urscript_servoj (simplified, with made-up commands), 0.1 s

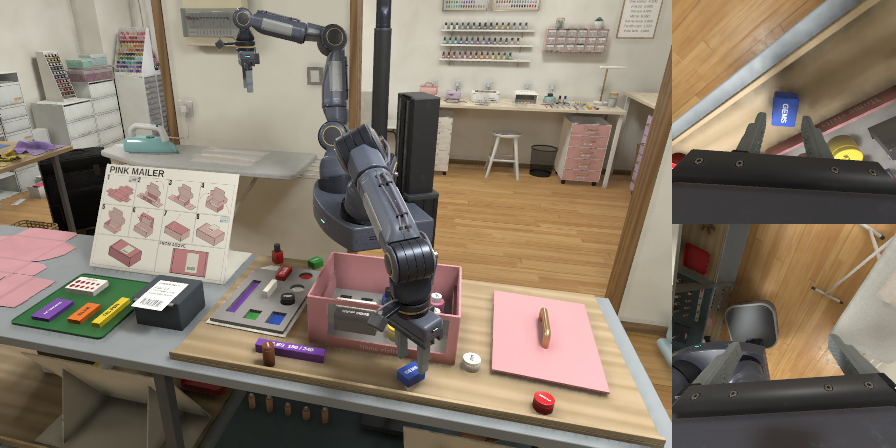R joints 26 -3 24 78 -19 103 -6, 345 -342 434, 0 0 -100, 0 -100 0, 110. L joints 57 49 -42 51 23 71 -66, 179 761 58, -11 -4 -99, 35 -94 0, 44. Torso joints 564. Base. Camera 520 1418 655, -25 -88 -40, -96 27 0
right: servoj([0.4490, -0.0586, 0.4178, 1.3669, -0.3340, 1.8046, -0.1122])
right: rq_move(0)
left: servoj([1.0023, 0.8635, -0.7360, 0.8935, 0.4099, 1.2373, -1.1501])
left: rq_move(154)
set_torso([0.564])
set_base([0.000, 0.000, 0.0000])

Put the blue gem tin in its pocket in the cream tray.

left: servoj([1.0006, 0.8645, -0.7344, 0.8977, 0.4080, 1.2318, -1.1572])
